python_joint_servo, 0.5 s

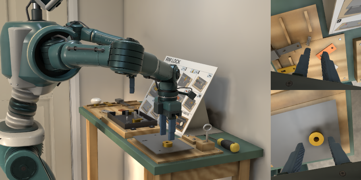R joints 102 70 -117 115 -93 74 -136, 394 -326 59, 1 1 -100, 1 -100 -1, 50. L joints 100 46 -110 91 -83 78 17, 503 255 94, -1 0 -100, -44 -90 1, 24. Torso joints 426. Base. Camera -223 -1514 477, 38 90 -20, 92 -39 0
right.servo_j([1.778, 1.224, -2.037, 2.004, -1.619, 1.284, -2.380])
right.gripper.move(0.050)
left.servo_j([1.744, 0.808, -1.917, 1.588, -1.444, 1.353, 0.293])
left.gripper.move(0.024)
torso.move(0.426)
base.move(0.000, 0.000, 0.000)

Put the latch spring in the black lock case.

right.servo_j([1.781, 1.225, -2.035, 2.006, -1.617, 1.288, -2.379])
left.servo_j([1.655, 0.804, -1.979, 1.515, -1.486, 1.231, 0.172])
torso.move(0.425)
